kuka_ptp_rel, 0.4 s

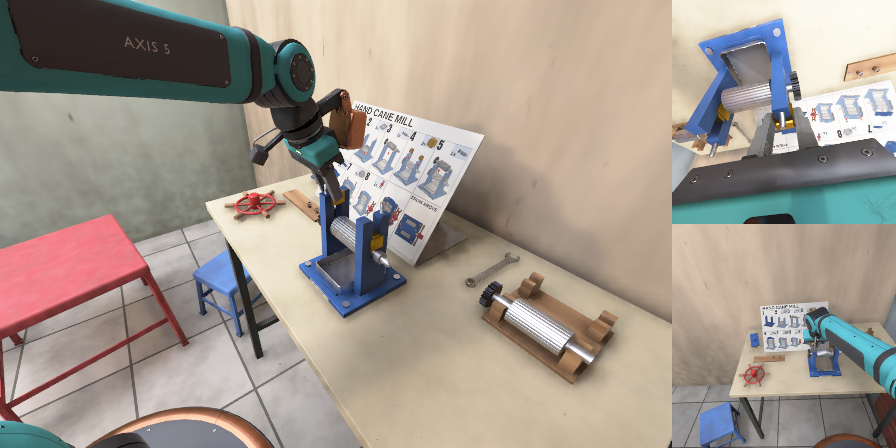R joints 0 -17 119 -9 58 23, 557 -30 181, 35 -13 -93, 34 94 -1, 27. Camera 134 -351 448, 68 50 -54, 58 -81 -1

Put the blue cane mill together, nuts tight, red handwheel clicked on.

PTP_REL {A1 -0.12, A2 0.57, A3 2.50, A4 -0.39, A5 -3.02, A6 0.74}
GRIP(0.0)
